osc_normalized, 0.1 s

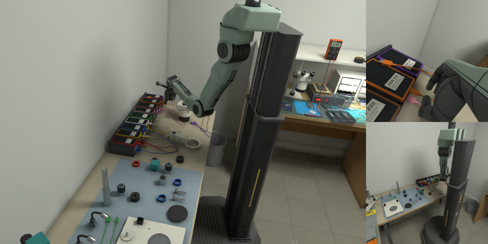R 345 -590 835, 23 -5 -97, -28 -96 -2, 6, tips 22 38 128, 24 74 131, 8 52 90, -13 48 80. Base. Camera 407 1176 1745, -9 -85 -52, -100 7 6

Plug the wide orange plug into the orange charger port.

[-0.028, 0.003, 0.049, 0.000, 0.002, 0.028, 0.91, 0.000, 0.000, 0.000, 0.000, 0.000, 0.000, 0.000, 0.000, 0.000, 0.000, 0.000, 0.000, 0.000, 0.000, 0.000]
